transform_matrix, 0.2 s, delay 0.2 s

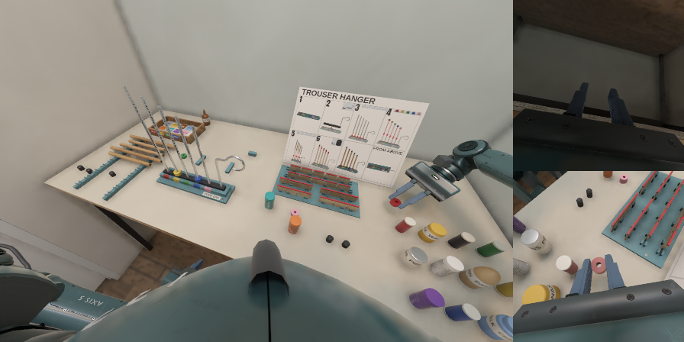R 433 -416 847, -25 66 -71, 88 47 12, 23. L 258 167 708, 71 -22 -67, 29 96 0, 35. Base. Head 3 46. Camera 110 4 1288, 70 3 -72, 5 -100 0
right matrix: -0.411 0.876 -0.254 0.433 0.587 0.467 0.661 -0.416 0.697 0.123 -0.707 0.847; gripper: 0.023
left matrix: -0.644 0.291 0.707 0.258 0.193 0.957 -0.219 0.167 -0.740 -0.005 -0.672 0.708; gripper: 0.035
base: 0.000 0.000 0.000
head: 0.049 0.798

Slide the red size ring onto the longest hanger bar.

right matrix: -0.651 0.700 -0.292 0.416 0.449 0.666 0.595 -0.403 0.612 0.256 -0.748 0.884; gripper: 0.000
left matrix: -0.644 0.292 0.707 0.258 0.193 0.956 -0.219 0.167 -0.740 -0.005 -0.672 0.708
head: 0.052 0.796
